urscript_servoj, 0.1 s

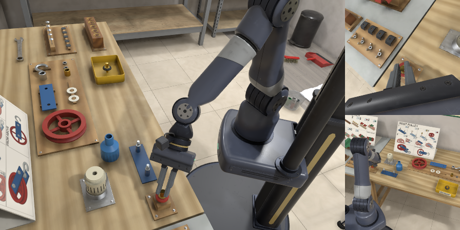R joints -46 28 107 62 25 91, 329 401 873, 8 62 -78, 99 -14 -1, 12. Torso joints 412. Base. Camera 292 831 1543, 7 -74 -67, -98 -19 10
servoj([-0.8066, 0.4815, 1.8656, 1.0816, 0.4338, 1.5943])
rq_move(228)
set_torso([0.412])
set_base([0.000, 0.000, 0.0000])

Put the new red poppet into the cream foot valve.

servoj([-0.8066, 0.4314, 1.8482, 0.9611, 0.4701, 1.7284])
rq_move(254)
